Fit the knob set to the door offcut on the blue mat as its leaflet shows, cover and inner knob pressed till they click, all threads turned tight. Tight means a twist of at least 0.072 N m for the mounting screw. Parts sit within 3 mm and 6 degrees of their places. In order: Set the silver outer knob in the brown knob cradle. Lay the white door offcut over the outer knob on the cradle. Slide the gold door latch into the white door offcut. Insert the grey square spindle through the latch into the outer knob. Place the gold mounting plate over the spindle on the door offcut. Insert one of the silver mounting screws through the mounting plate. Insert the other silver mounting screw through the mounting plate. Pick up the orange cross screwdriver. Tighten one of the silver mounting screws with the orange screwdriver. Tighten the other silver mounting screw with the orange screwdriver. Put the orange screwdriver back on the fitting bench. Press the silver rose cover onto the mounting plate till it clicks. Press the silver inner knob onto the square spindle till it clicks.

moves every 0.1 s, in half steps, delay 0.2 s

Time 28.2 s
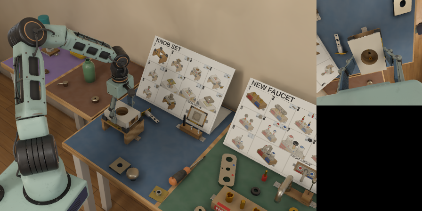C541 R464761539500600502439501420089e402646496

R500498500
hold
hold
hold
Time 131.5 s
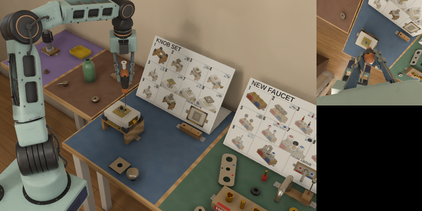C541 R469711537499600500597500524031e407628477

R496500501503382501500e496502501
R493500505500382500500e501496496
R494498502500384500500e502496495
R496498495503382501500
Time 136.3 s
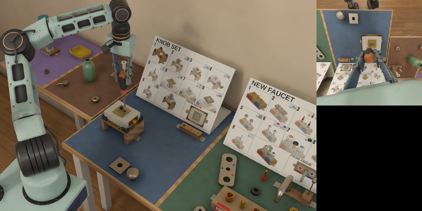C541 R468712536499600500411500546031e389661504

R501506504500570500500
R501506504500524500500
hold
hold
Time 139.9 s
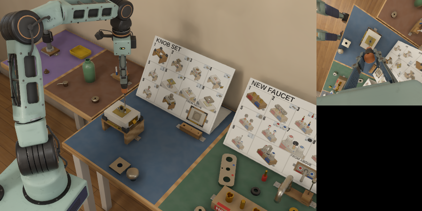C541 R468711537499600500476499597031e409626475

hold
R499500498500500500500
hold
hold
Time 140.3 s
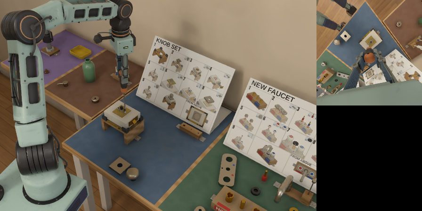C541 R468711537499600500458500591031e410625473

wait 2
R500502500
R500508500
R500512500500508500500
R503510501500548500500
R501506504500594500500
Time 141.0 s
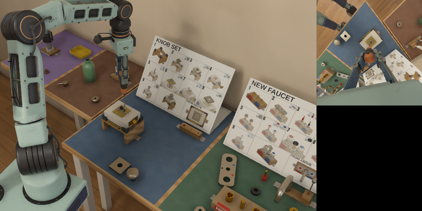C541 R468712537499600500458500591031e410625473

R503506508497614499500e471522532
R504506505497620499500e466526535
R503506501499618498500
R504506501499620498500
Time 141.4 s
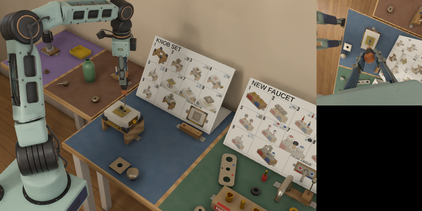C541 R468712537499600500515501599031e407628478

R504506499499618498500e468534535
R503506501497618497500
R504506499497620497500
R504506499497620497500
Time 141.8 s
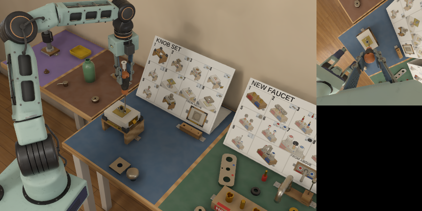C541 R469712537498600500586501550031e401634484

R503506497497618497500
R501506496497618497500
R500506494497620497500e474546535
R499506498495614498500
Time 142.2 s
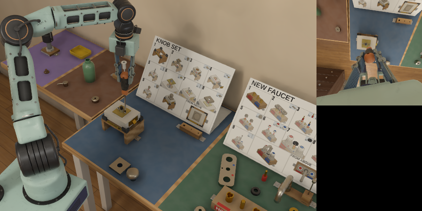C541 R470712537498600501593502464031e396642491

R498506501495586498500
R499506498497556499500
R499506498497542499500
R499506498497540499500
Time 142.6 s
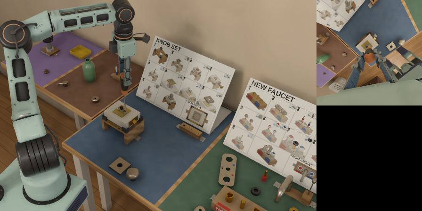C541 R470712536499600501540501408031e392650497

R499506498497540499500
R499506498497546499500
R498506501496572499500e491536522
R496506499496602499500
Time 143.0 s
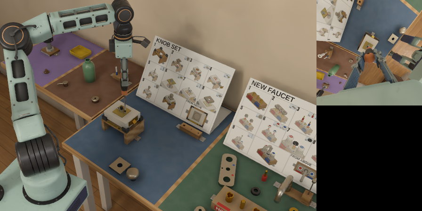C541 R469713536499600501513501401031e391652499

R496506499496616499500e492534520
R493506498497620499500e493522511
R496506501496620501500e496514506
R497506503496620501500e498510505
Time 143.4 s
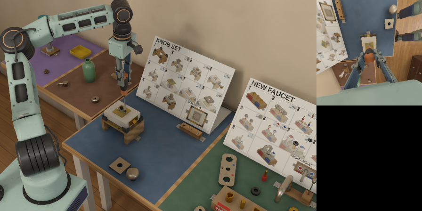C541 R469713535500600501444500417031e390659503

R498506505496618501500e501502502
R495506504498618501500e497508503
R498506505498618501500e498504501
R498506507498620501500
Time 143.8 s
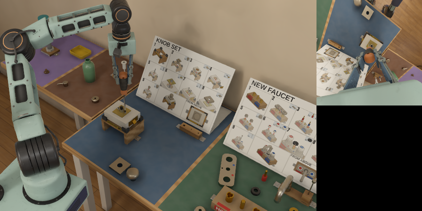C541 R468713536500600500400500493031e389661504

R501506508498620501500
R500506506500610500500
R502506506500568500500
R499506503502526499500
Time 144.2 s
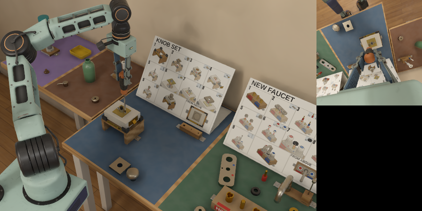C541 R468713537499600499432500573031e389664506

hold
hold
R501496504
R500490506500492500500
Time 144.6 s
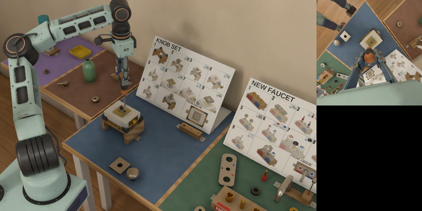C541 R467713537500600500457500590031e389667507

R501488502503450501500
R500494494504404501500
R497498491504386499500
R499500496502384499500
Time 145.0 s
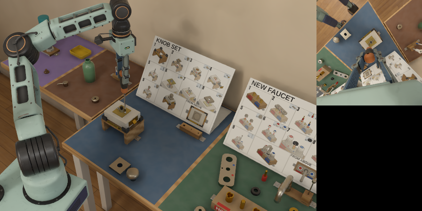C541 R468711537499600500443500582031e390665506

R502500499500382500500
R502500495502382499500e504462475
R500498494504382499500
R501498497502382499500
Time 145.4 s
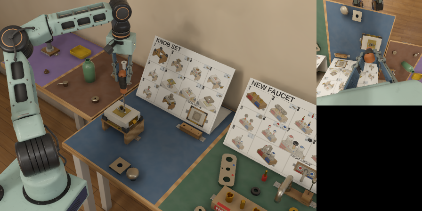C541 R468711536499600500400499509031e390655500

R506500498502382499500
R508500499503382501500
R506498500503382501500
R505498502502382499500
